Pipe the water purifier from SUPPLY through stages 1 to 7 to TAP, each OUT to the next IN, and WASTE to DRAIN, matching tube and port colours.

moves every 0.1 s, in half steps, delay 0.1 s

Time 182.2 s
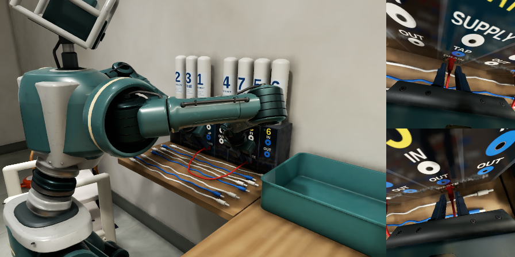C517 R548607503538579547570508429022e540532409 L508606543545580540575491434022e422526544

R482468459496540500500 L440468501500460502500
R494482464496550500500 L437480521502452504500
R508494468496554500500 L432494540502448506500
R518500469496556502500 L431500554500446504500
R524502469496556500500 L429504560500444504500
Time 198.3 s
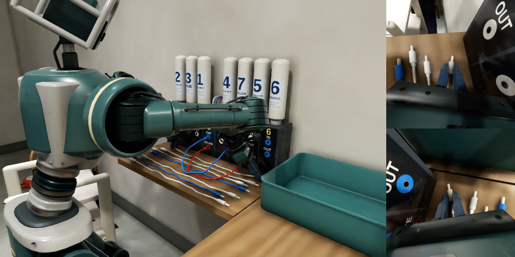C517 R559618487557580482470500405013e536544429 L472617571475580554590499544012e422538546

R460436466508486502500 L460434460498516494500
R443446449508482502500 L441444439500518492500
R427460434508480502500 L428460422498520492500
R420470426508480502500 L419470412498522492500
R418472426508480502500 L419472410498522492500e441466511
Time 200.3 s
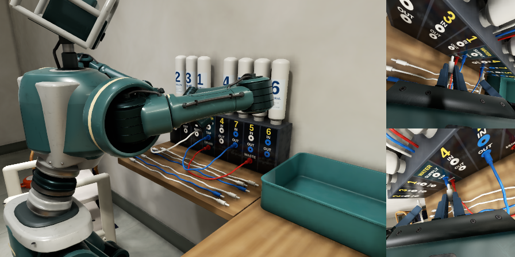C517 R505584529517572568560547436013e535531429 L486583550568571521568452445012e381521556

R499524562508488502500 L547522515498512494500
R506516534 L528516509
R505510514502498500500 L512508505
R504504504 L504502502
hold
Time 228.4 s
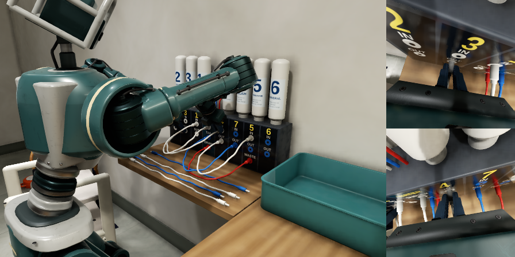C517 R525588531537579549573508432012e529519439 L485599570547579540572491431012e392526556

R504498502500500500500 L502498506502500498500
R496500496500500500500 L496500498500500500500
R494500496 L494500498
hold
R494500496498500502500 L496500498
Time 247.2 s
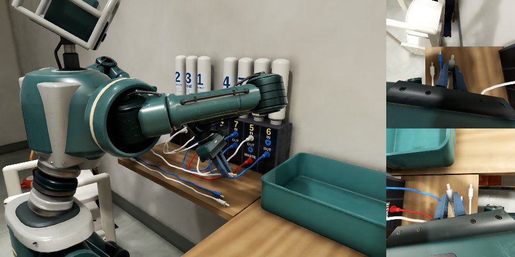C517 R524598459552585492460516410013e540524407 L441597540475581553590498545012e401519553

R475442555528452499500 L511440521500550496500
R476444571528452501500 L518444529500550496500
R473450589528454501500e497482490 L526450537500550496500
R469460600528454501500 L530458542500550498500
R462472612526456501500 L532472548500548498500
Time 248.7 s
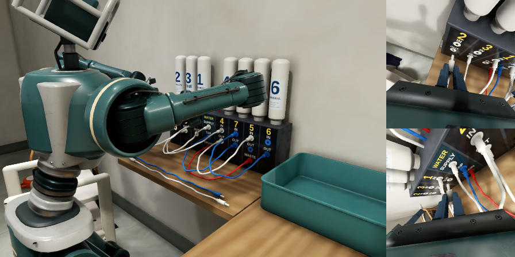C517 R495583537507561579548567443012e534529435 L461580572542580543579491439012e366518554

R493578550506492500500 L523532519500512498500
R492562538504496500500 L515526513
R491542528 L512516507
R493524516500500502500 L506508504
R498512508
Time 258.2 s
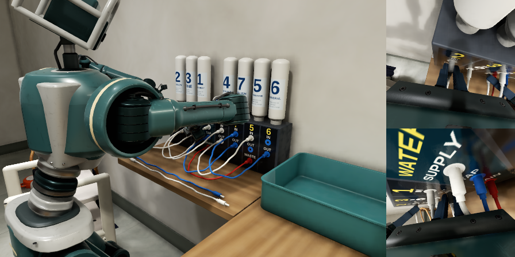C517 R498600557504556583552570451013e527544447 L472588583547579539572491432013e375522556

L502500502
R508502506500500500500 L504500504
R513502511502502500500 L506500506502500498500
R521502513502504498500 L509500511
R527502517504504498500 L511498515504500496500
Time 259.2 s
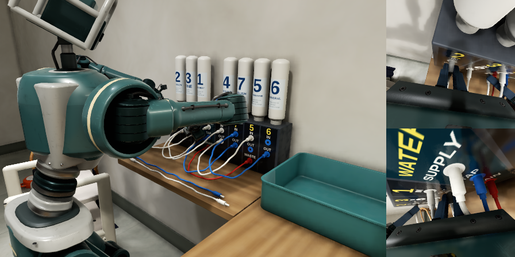C517 R498600557504556583552570451012e526545448 L472588583547579539572491431012e376522556

R548500531 L528496534
R548500531506508494500 L528496536
R545500528 L526496533
R531500520502504498500 L517498521504500496500
R516502509500500500500e502488498 L507498510502500498500
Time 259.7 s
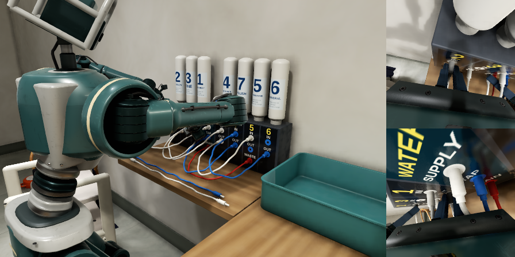C517 R499600558505555584552570451012e526546448 L472588583547579539572491431012e377522556

R506502502498498502500 L502500502500500500500
R498502498498496502500 L498500496
R496504498 L498500496498500500500
hold
hold
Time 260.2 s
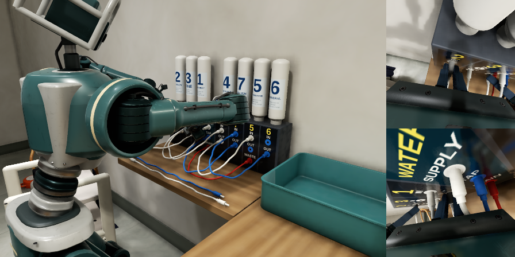C517 R499600558505555583552570451012e527545448 L472588583547579539572491432012e375522556

L500500500500500500500 B500500500
hold
hold
hold
R498504498498496504510 L500500500500500500510
hold
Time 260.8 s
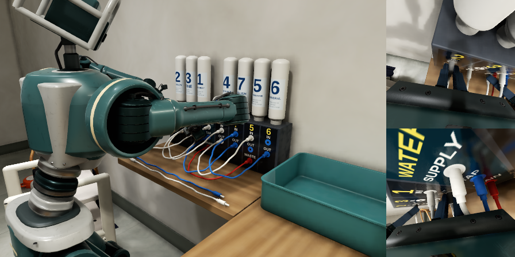C517 R499600558505555583552570451012e527545448 L472588583547579539572491432012e375522556

L500500500
R500504502
hold
R501490488 L492490494
R504474468500500500500 L481476485500498502500
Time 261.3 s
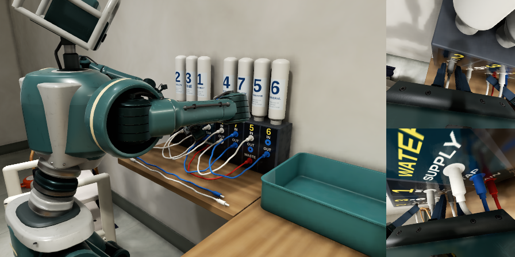C517 R498600557503556583552570451022e527543447 L472588583547579539572491432022e375522556

R505446444496508500500 L469460474500490502500
R504424426490518499500 L462452468500480502500
R505418414484528499500 L458460466500468502500
R507428404476538501500e506418470 L454474464500458502500
R520456391472544501500e504428468 L450490459500452504500
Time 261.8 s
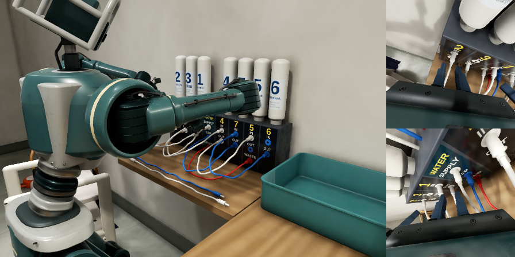C517 R499586542513561578546566441022e532532438 L464578576540580544581491442022e369518555

R533484376472546499500e506448462 L446500457500450504500
R543506366472546499500 L444508455502450504500
R545514360472546499500 L442510455502452504500
R546516358470546498500 L442510453500452504500e526484497
R546514356470548498500 L440510453498452504500e528482495
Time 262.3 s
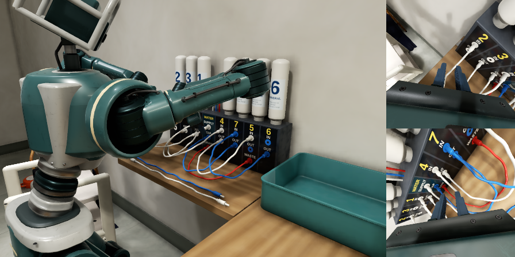C517 R508581510539577550517548414022e535520427 L450578565516580557598494482022e373515554

R544514356472548499500 L441510451500452504500e528488497
R544516356472548497500 L441510451500450504500e530496500
R544516356470548498500 L443510449500450504500e528498501
R542514358470548498500 L443512449500452504500e526498501
R535522372472546499500 L448522455500454502500e528506501
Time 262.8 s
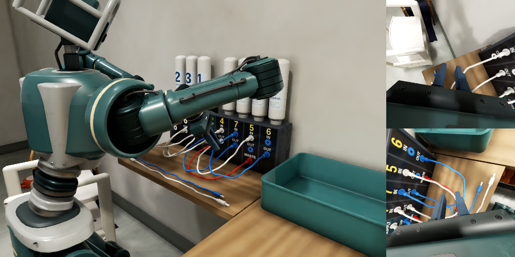C517 R520585473554584510479525406022e538518413 L435581552487581558597497526022e380512554

R528534391474542499500 L458536462500454502500
R516556427478536499500 L473562477500456504500
R506576460482530499500 L491584489500460504500
R496584492484524497500 L502594498498466502500
R487582509488520497500 L508592502500470500500
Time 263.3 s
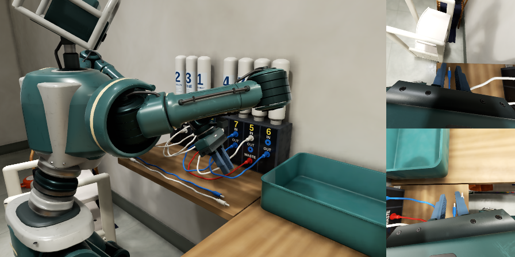C517 R526596449552582475448507415022e540524407 L426593543464580548579499561022e389518555

R477568527492512500500e492538576 L512576503500480500500
R470554536496506502500e486530573 L514558501500490500500
R468538540 L512540499
R472528537 L512528497
R481518527 L508516498
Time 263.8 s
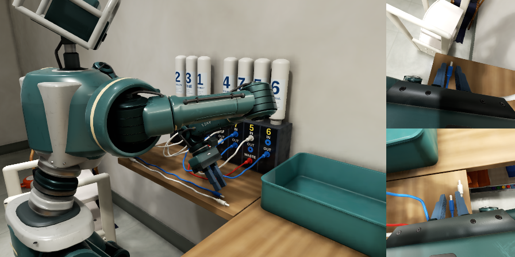C517 R520613456549579464439502421022e538534426 L428612544456580541568500573022e399530556

R489508513 L504508498
R496502506 L502502500
hold
hold
R500500500
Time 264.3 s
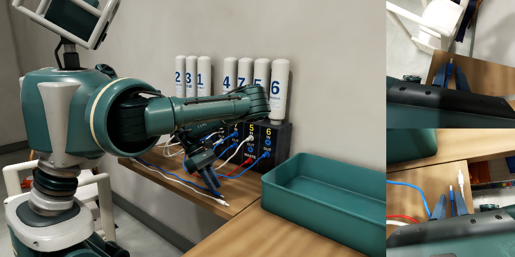C517 R517615459549579464439502421022e536536431 L430614543456580541568500573022e400531556

hold
L500500498
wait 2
R500506498 L502508500
R502512498498500500500 L502516500
R504520498 L502524500
R502524498 L500526500
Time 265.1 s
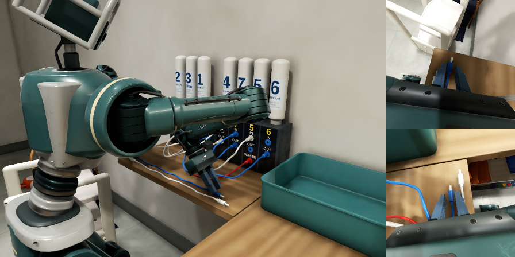C517 R517618459549579463439501421022e536538431 L430617543456580541568500573022e402533555

R502520500 L500520500
R500512500500500502500 L500510500
R500504500
hold
hold
R500502500500500500478 L500502500500500500478
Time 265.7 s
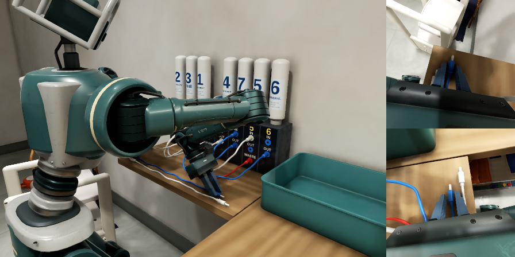C517 R517620459549579463439500421022e536539432 L430620543456580541568500573022e402535555

hold
hold
hold
hold
hold
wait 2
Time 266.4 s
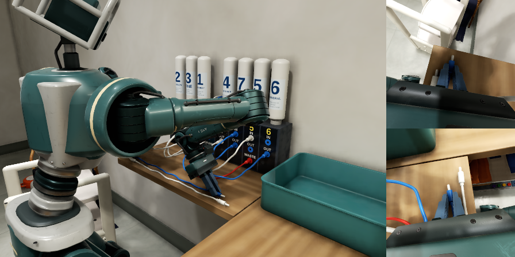C517 R517620459549579463439500421012e536539432 L430620543456580541568499573011e402535555

R500480500500496500500 L502478498500504498500e496476500
R502452500502490500500 L504452498498510494500
R502422502502480500500 L508422498501520488500
R504406504502470500500 L514408497501530482500
R508404506502460500500 L522404495501540478500
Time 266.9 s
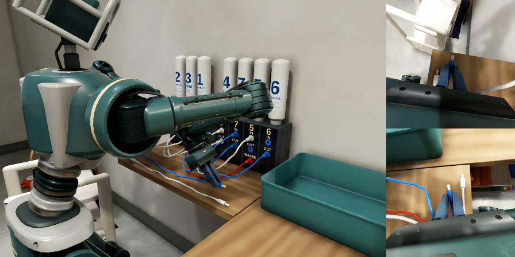C517 R518606460553580471451502413012e537530427 L432605543470583547577493563011e396524556

R514410509502454500500 L530410494501546474500
R519422513502452500500 L542424492501548472500
R523434519502452500500 L555436491499550472500
R529446524502452500500e501464436 L569448486499550472500
R535454526502452498500e502474432 L581456482502548470500
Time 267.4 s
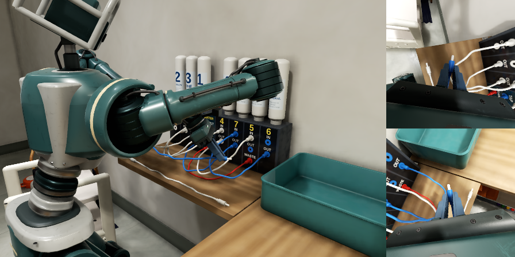C517 R523586464560580498492503400012e538517412 L444586540513585551593471524011e381515555

R540464530504452498500e502488428 L597466477502548470500
R544472532504452500500e500500428 L610472472499548472500
R548480535502454500500 L622480464499546474500e540502498
R552484535502456500500 L632486459499544474500e560508497
R552488535502460500500 L637490455499540474500e570510496
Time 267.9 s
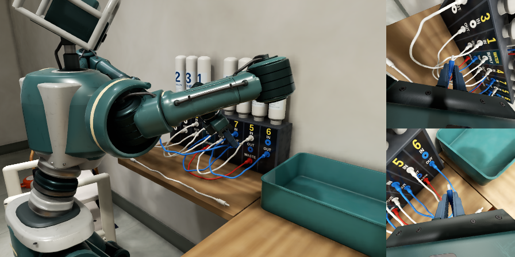C517 R535579472555580524533505406012e538517394 L474579532552576538585449486011e388515554

R550490533504464500500 L635492453499536476500
R545492526502470500500 L633496445499532480500
R541496520502474500500 L629500439499526486500
R539498518502478498500 L628502437499520488500e604520465
R537500516502482498500 L626504435501518488500e602520457
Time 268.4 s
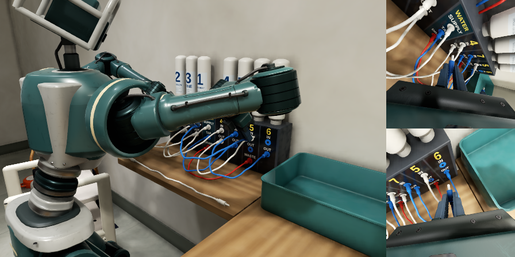C517 R546578479547580539557507418012e538521385 L508577518572566522569437465012e411520549

R535502516502484500500 L622506436501518488500e595524453
R535506518502484500500 L617512440499518488500e585532452
R533514520502482500500 L603534453499518490500
R529524522500484500500 L586558469499516490500
R525532523500486500500 L567576484498512492500
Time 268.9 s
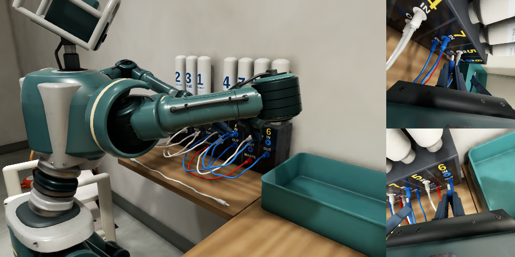C517 R555580483540579546568508427012e538523384 L534582506580560511557432455012e429526540

R519534523500490500500 L553580491498510494500
R513528517 L543566490
R509518513500498500500 L533546490500502498500
R506508506 L518526493
R502504504 L508514496
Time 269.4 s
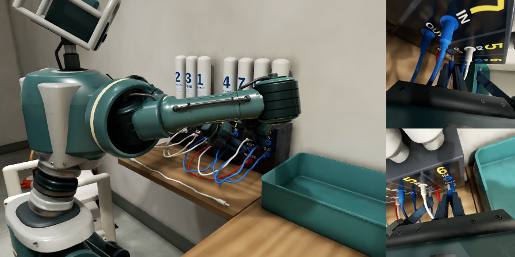C517 R559587488537579548572508431012e539525388 L546597503583556505551429451012e438541533

hold
R500500502 L502502500
hold
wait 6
R506502504 L506502506
R511504511500500502500 L509502511
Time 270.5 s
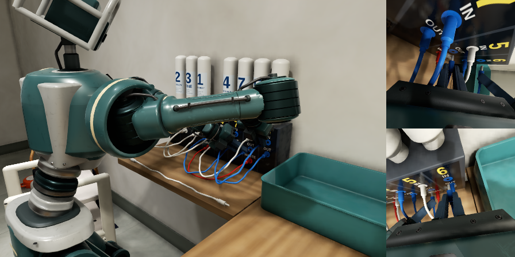C517 R559587488537579548572508431012e539526389 L547598503582556505551429452012e439542532

R513502513498500502500 L511502513
R513500513e501490516 L511500513
R513500513 L513500517
R513500513502500498500 L513500519500498498500
R513500513 L517500523502496498500
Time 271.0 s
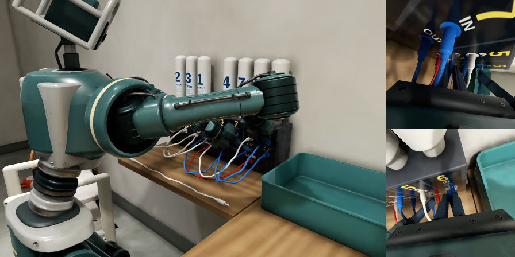C517 R562588491537580547572507431012e540524393 L550599506582556505551429452012e440542531

R517496515504500498500 L520500531504496496500
R517494515504500496500 L520500533504496496500
R521494519 L522500539504494496500
R521494519504502494500 L524500541
R523494519506502494500 L526498545504492496500
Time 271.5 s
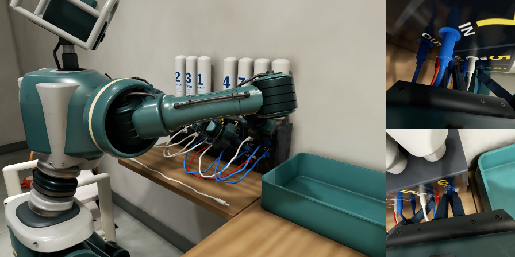C517 R563588493536580547572508431012e540525395 L551599507583556506551429452012e441543530

R527494521 L527498550506492494500
R529492526508500492500 L529498552
R533492528 L531498556506492494500
R533492528 L529498554506492494500
R531492526508502492500 L529498554
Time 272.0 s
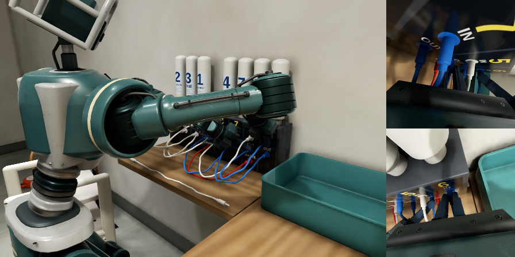C517 R564588494537580548572508432012e540525396 L552599508583555507551429452012e441544529

R529492526 L527498552504492496500
R519492515506502494500 L518498537502494498500
R510494505502500498500 L509500521500498500500e502490500
R502496498500500500500 L504500508498500502500
R496496496 L498500500498502502500
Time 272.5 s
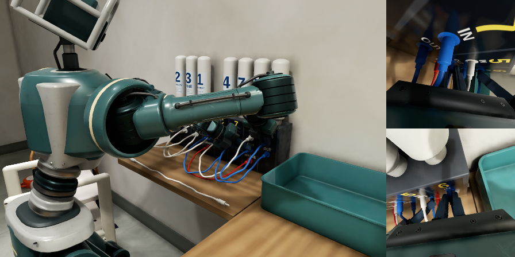C517 R564588494537580548572508432012e540525395 L552599508583555507551429452012e441543530

R494496496500500500500 L498500500498502502500
hold
hold
R498498500 B500500500
R498498498
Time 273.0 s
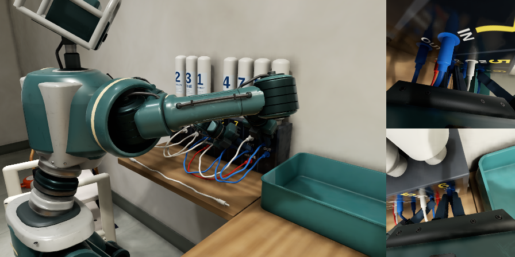C517 R564588494536580548573508432012e540525395 L552599508583555507551429452012e441542530

hold
hold
R500500500
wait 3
R500500500500500500510 L498500500498502502510
hold
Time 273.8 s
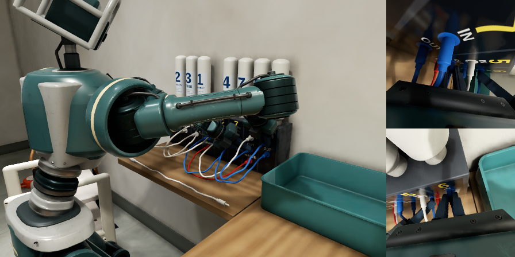C517 R564588494536580548573508432012e540525395 L552599508583555507551429452012e441542530

R500500500
hold
hold
R494490492 L490492501
R485476481500502500500 L472478503
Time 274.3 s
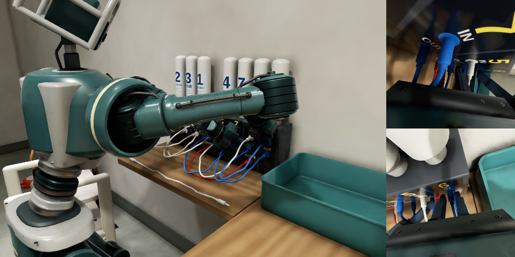C517 R564588494536580548573508432022e540525394 L551598508582556506552429453022e440541531

R476462471500508500500 L450454505500494504500
R470454466498516500500 L429432508499486510500
R466460462498528500500 L413420513501474516500
R464472462498538500500 L405426519501464522500
R466490458498544500500 L395448524501458526500e467424510
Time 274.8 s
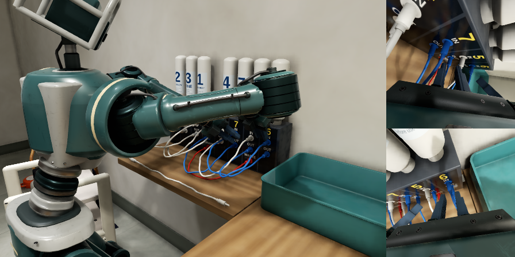C517 R557578485543580541561507421022e539521388 L535583510576563517563433460022e431525539

R464502456498544500500 L382476532501458526500e463438512
R464510452496544502500 L372500539499458526500e457456518
R463514450496544502500 L365512545499458526500
R463516448496542500500e501490516 L363514545499458526500
R461516448496542500500e501488520 L361514545501458526500
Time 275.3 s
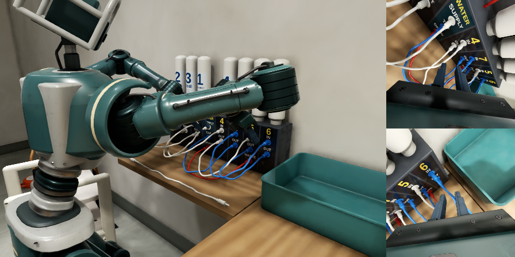C517 R549579474555581522530506405022e539520391 L506579518553576538584448486022e422515542

R461514448498544500500 L360514543501458526500
R461514448498544500500 L360516543501458526500
R461514448496544500500 L360514541499458526500
R461514448496544500500 L360514541499458524500
R459514448496542500500 L362512539499458524500e437494519
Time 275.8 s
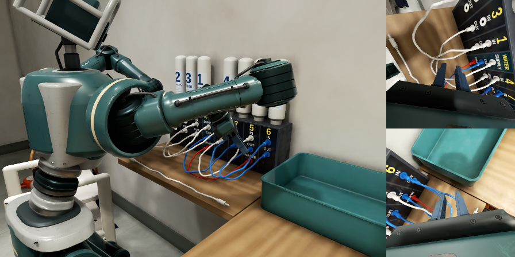C517 R539582460560580498491504400022e539518397 L469583529519584551593468520022e408512549

R459514448498542502500 L360512539499458526500e433496516
R459516450498542502500 L364514537501458526500
R461520452496542500500 L370518533499460526500
R464536458496540500500 L391532524499462524500
R472558468498536500500 L421550514499466520500
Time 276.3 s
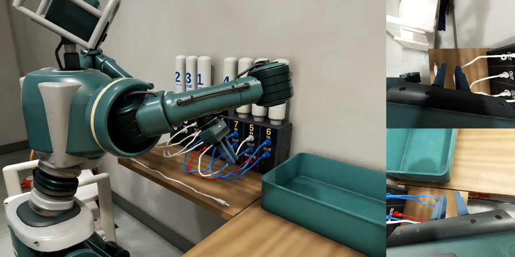C517 R527587446553580472451502413022e540521403 L431587539478585549582489556022e387514554

R481578481498530500500e506536536 L454570502499472518500
R486590493498524500500e504544544 L482580493501476514500
R486584503500518500500e502544544 L507576484501482510500
R485570513500512500500 L525564477500490506500
R487550519 L533548474498496504500
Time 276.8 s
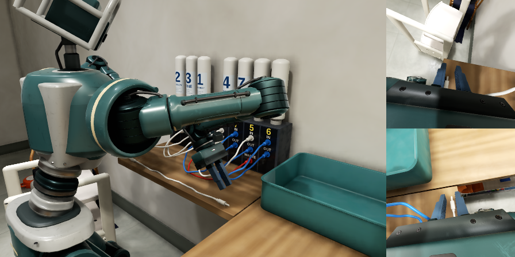C517 R522607443546579459433501426022e541532414 L424605537457580542569499572022e398525555

R489536519 L535536474
R491522516 L527522481
R495510510 L515510491500500498500
R498504504 L506504496
R498500502
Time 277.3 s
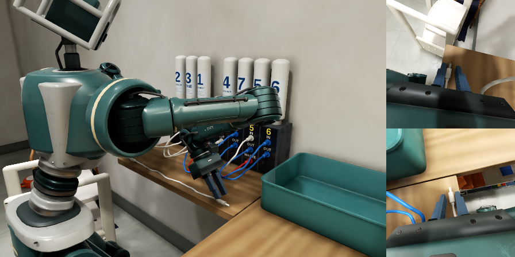C517 R520615446545579459432501427022e540536420 L430612533456580541568500573022e407530554

hold
L500498500
R500500500
hold
hold
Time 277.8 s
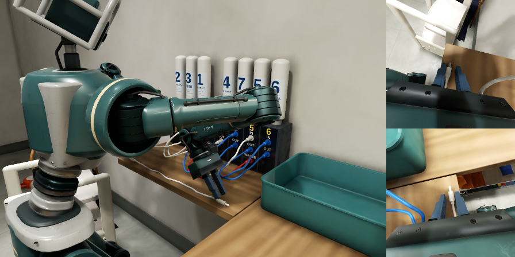C517 R519615447545579459432501427022e540536420 L431612533456580541568500573022e407530554

R500504500 L504510494
R500510498500502500500 L511522491
R502520498 L511532491e526514491
R502526500 L508534494e520516493
R500524500 L504526496
R500516500 L500516498
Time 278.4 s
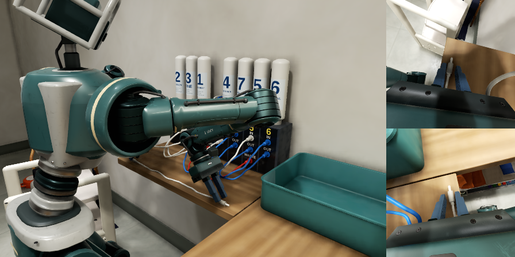C517 R520618447545579459431501427022e540538421 L433617531456580541568500573022e411533552

L500506500
L500504500
hold
R500502500500500500478 L500500500500502500478
hold
